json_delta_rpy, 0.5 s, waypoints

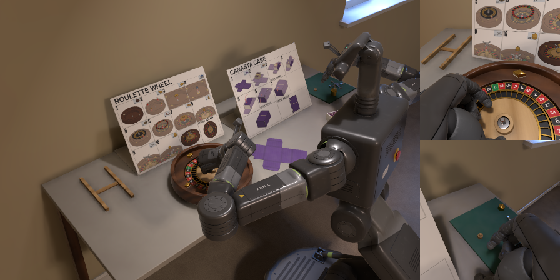R 375 -540 927, 39 12 -91, 28 -96 0, 24, tips 16 19 125, 15 74 126, 6 43 74, -10 40 66, -22 39 60. L 457 198 862, 21 -35 -91, -86 -50 0, 29, tips 15 -16 124, 15 -78 125, 6 -43 74, -10 -40 66, -22 -39 59. Base. Camera -211 1104 1824, 48 -64 -60, -80 -60 1

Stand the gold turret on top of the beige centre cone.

{"right": {"position": {"x": -0.5, "y": 0.4, "z": 0.4}, "rotation": {"roll": -0.2, "pitch": -0.4, "yaw": 0.6}, "thumb": {"thumb_x": 0.1, "thumb_y": -0.1, "thumb_z": 0.0}, "index": {"index_x": -0.1, "index_y": -0.1, "index_z": 0.0}, "middle": {"middle_x": 0.4, "middle_y": 0.1, "middle_z": -0.3}, "ring": {"ring_x": 0.0, "ring_y": -0.8, "ring_z": 0.0}, "little": {"little_x": 0.3, "little_y": 0.0, "little_z": -0.6}}, "left": {"position": {"x": -8.8, "y": 14.1, "z": 9.1}, "rotation": {"roll": 0.0, "pitch": 0.3, "yaw": 0.0}, "thumb": {"thumb_x": -0.2, "thumb_y": -0.2, "thumb_z": 0.0}, "index": {"index_x": 0.0, "index_y": -0.6, "index_z": 0.0}, "middle": {"middle_x": 0.0, "middle_y": 0.0, "middle_z": -0.6}, "ring": {"ring_x": 0.0, "ring_y": 0.0, "ring_z": -0.2}, "little": {"little_x": 0.2, "little_y": 0.0, "little_z": 0.1}}, "base": {"forward": -0.1, "left": -0.1, "turn_left": 0.0}}
